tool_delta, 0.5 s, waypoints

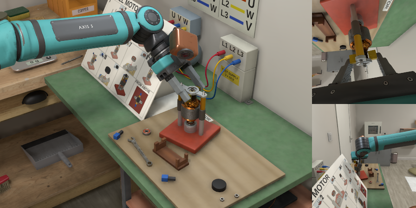R 100 689 1067, 59 67 -45, 61 0 79, 61. Camera 853, 0 56 83, 100 0 0

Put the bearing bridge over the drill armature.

R500499500500500500515
